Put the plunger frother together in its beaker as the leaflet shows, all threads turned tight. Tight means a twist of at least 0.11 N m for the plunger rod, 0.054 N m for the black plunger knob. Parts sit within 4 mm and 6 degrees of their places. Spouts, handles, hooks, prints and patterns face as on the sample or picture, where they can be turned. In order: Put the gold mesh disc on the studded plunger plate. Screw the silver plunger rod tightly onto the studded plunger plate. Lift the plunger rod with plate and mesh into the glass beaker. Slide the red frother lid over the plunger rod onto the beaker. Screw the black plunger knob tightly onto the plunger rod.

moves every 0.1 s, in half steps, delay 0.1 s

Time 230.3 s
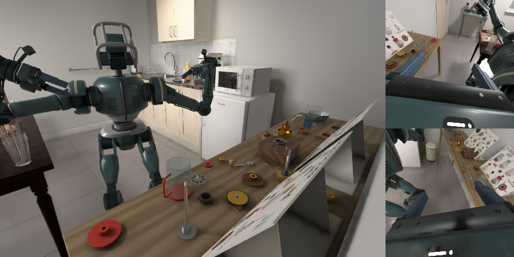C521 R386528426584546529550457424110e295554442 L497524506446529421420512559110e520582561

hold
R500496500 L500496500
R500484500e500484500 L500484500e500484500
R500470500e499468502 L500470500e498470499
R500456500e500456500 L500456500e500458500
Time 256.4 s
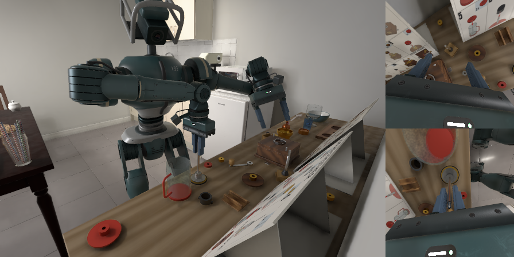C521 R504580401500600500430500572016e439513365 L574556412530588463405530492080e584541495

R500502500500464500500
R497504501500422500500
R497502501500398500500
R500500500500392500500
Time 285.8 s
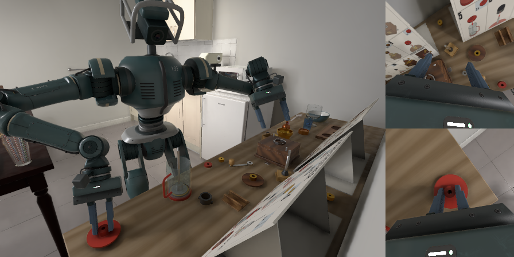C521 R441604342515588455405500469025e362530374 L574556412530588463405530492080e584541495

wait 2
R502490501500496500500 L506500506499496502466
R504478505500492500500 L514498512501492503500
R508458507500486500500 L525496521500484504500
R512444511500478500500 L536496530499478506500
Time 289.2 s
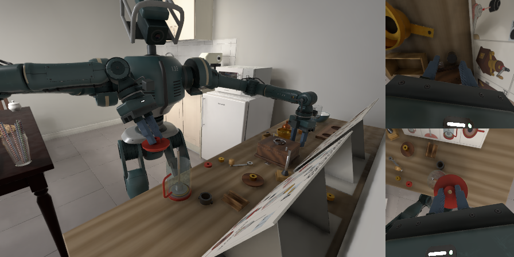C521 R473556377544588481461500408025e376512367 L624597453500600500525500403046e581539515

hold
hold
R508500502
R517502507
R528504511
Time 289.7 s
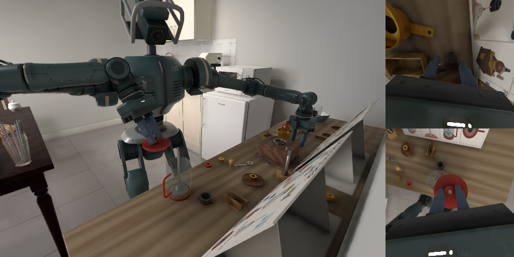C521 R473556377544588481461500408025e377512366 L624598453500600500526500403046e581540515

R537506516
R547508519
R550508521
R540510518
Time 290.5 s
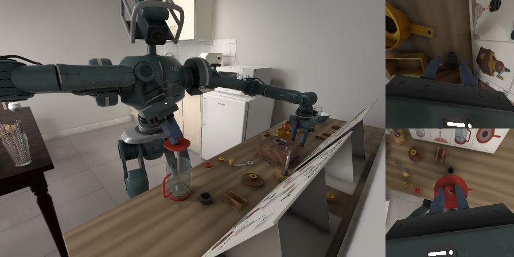C521 R488559383544588481461500408025e396511360 L624598453500600500525500403046e581540515

hold
hold
R500502500
R500504500
R500508500
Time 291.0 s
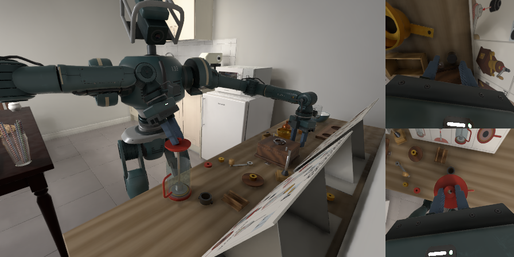C521 R488560383544588481461500408025e396511360 L624598453500600500525500403046e581540515

R500512500
R500518500
R500522500
R500524500e497504498
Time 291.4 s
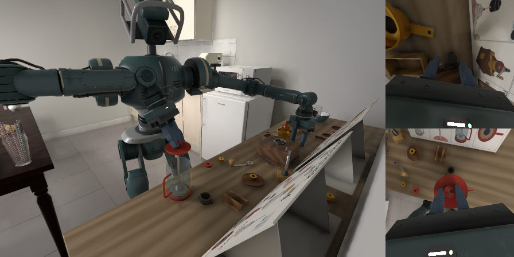C521 R488563383544588481461500408025e396512360 L624598453500600500525500403046e581540515

R500526500
R498530499
R498534499
R498532499
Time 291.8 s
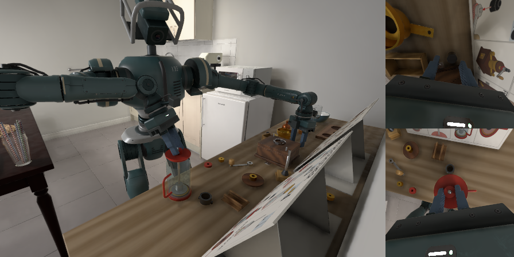C521 R488568383544588481462500408025e396515360 L624598453500600500525500403046e581540515

R500528500
R500522500
R500516500
R500510500
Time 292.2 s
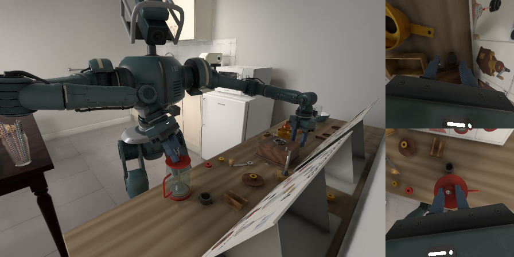C521 R488575383544588481462500408025e397518359 L624598453500600500525500403046e581540515

R500508500
hold
R500504500502500501517
hold
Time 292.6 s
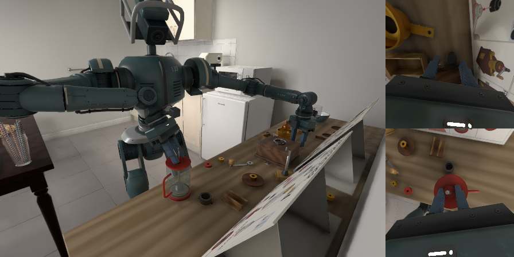C521 R488576383544588481462500408025e397519359 L624598453500600500525500403046e581540515

hold
hold
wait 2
L499502497
L497506496
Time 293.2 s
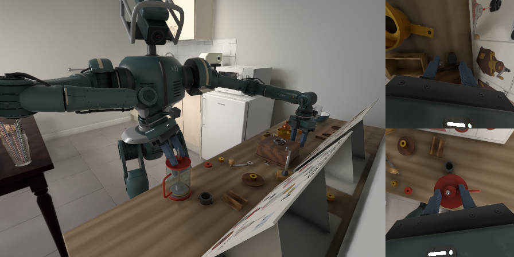C521 R488576383544588482462500408042e397519359 L624598453500600500525500403046e581540515

L498512495
L498516492
L498522492
L498528495
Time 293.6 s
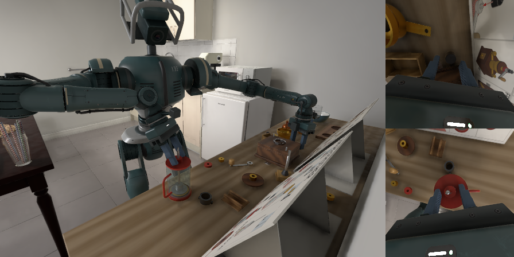C521 R488576383544588482462500408042e397519359 L624600452500600500525500403046e581541514

L499528497
L499526497
L500518500
L500510500
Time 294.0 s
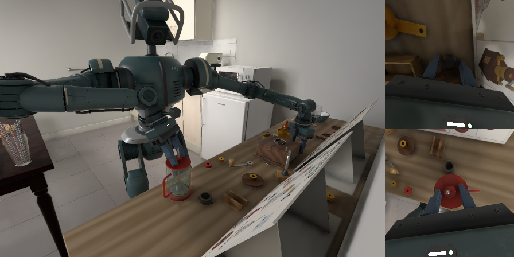C521 R488576383544588482462500408042e397519359 L623606451500600500525500403046e581543513

hold
hold
L500500500500500500460
L500500500500500500460
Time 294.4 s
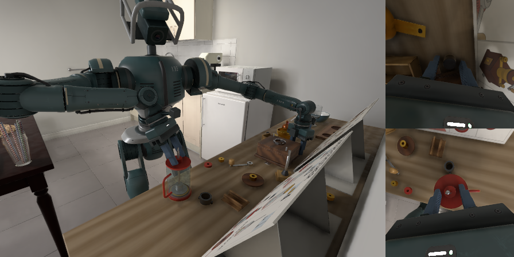C521 R488576383544588482462500408042e397519359 L623607451500600500525500403046e580544513

L500500500500500500460
hold
hold
hold
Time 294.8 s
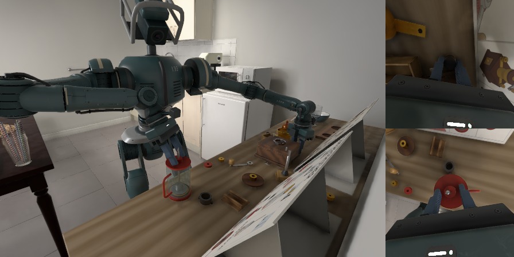C521 R488576383544588482462500408042e397519359 L623607451500600500525500403027e580544513

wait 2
R500492500 L499490497
R498478499 L497476496
R497458498 L491454495
R490442497496500503500 L487436495500502500500
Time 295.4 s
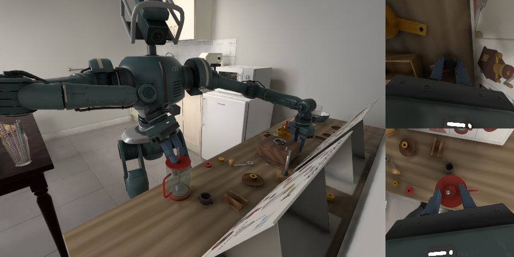C521 R488573383544588482462500408042e396518359 L623603451500600500525500403027e581543513

R478430490494498506500e479450509 L484416491
R462426481493498508500e466452515 L480406491
R444428473491500511500e452464519 L475404488500502500500
R429436467489500515500e441470524 L469410485
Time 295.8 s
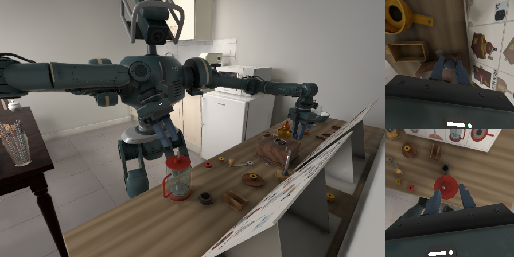C521 R482558380540589478462494408042e392509361 L619585449501600500524500403027e581538515

R423440461488500516500 L456426480501502503500
R418442458488500516500 L441446474
R416446457488500516500 L426470468
R413450458488500516500 L413486463500502500500
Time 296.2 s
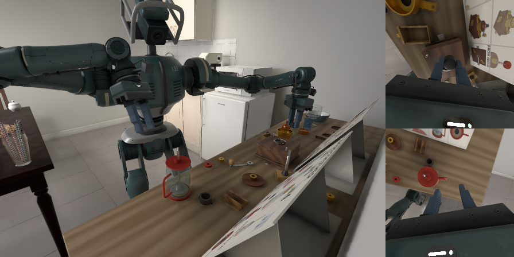C521 R464544372530591471464482408042e378505367 L608570444500600500523500403027e582536513

R412454457488500516500 L405498460e503500486
R411458454488500516500 L402500458e506494478
R409464453488500516500 L403500457e507498467
R411468454488500516500 L403500457e507498458
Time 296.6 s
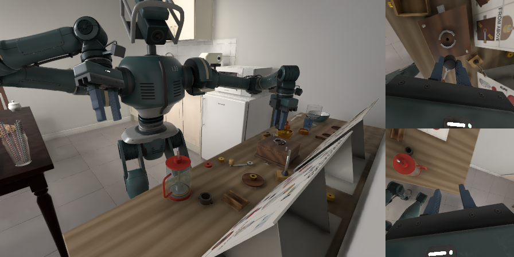C521 R448535363521591464467472410042e364506375 L590569437501600500523500403027e583536509

R420472459489500515500 L402500458e508496454
R435476468491500511500 L402500458e506492444
R454482479493500508500 L403498457499502502500e505492438
R473490487494500506500 L404496455e503482430
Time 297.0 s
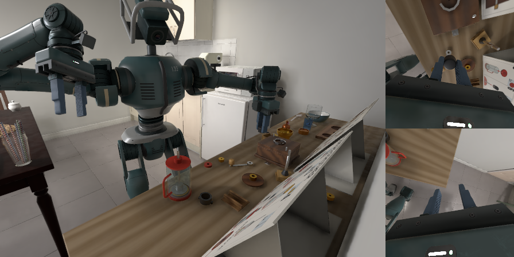C521 R429528354511590457471462412042e355510382 L566569427501600500522500402027e585535499

R486496492 L405492453e500476419
L406488451e494470412
L408484448e490462412
L408480448e479464403
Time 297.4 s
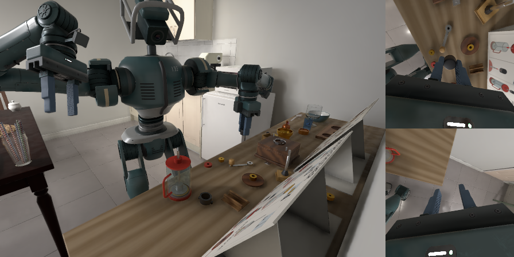C521 R426528353509589455472459413042e353511383 L545567417500600500521500402027e585531481

L410480447e472462404
L410480447500502500500e463468406
L409478446e457464409
L409480446e450458414
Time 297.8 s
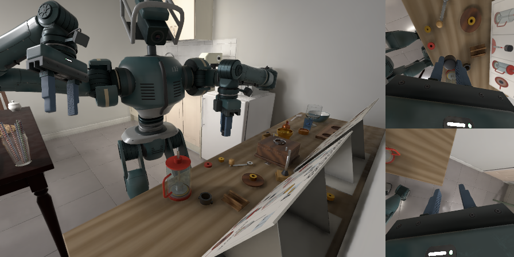C521 R427527353509589455472459413042e353511383 L525562405501600500521500402027e579522460

L409480446499500502500e441468417
L410478447e438478423
L409478449
L413480451
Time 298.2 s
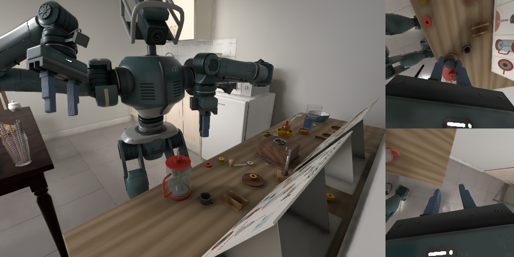C521 R427528353509589455472459413042e353511383 L505558394500600500521500402027e566515442

L422482456499502502500
L437486462
L457490474
L474494485500500500500
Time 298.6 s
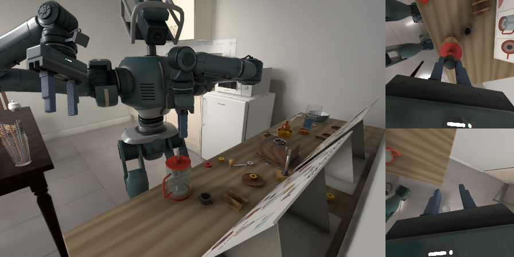C521 R426528353509589455472459413042e353511383 L489554385500600500520500402027e551512429

L488498493
L497500498
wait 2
L500508500
L498518499
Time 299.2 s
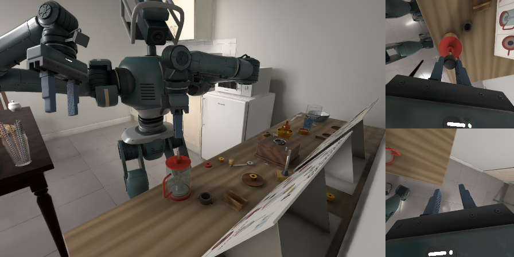C521 R427528353509589455472459413042e353511383 L487554383500600500520500402027e547511427

L499530497
L497534496
L498530499
L499522502
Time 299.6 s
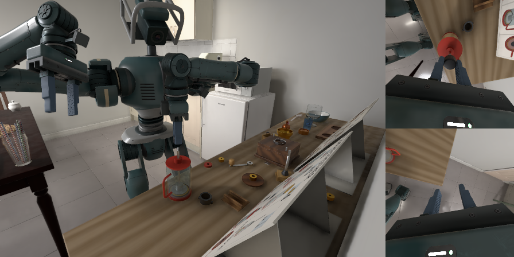C521 R427528353509589455472459413042e353511383 L487559383500600500520500402027e548514427

L500516500
L501514498
L500512500
L500512500
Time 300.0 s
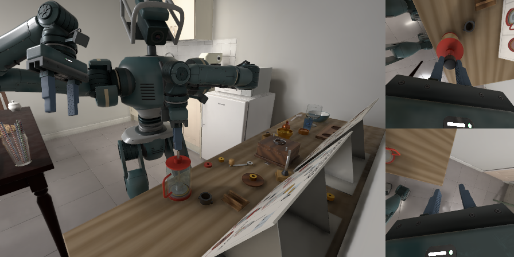C521 R427528353509589455472459413042e353511383 L486564383500600500520500402027e548516427

L500510500
L500506500
L500504500
hold
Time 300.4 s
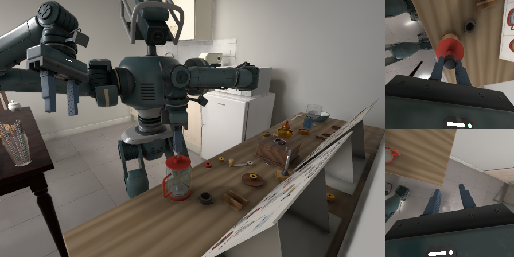C521 R427528353509589455472459413042e353511383 L486565383500600500520500402027e548517427

hold
L500506500500546500500
L502506501499590502500
L502506501499608502500
L503506499499610502500
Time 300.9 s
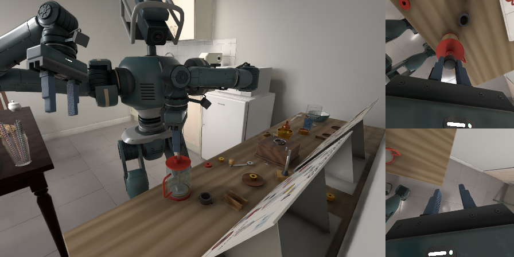C521 R426528353509589455472459413042e353511383 L487565383500600500478500403027e548517427

L501506498499610502500
L501506498499608502500
L501506498497610501500
L502506497498610503500
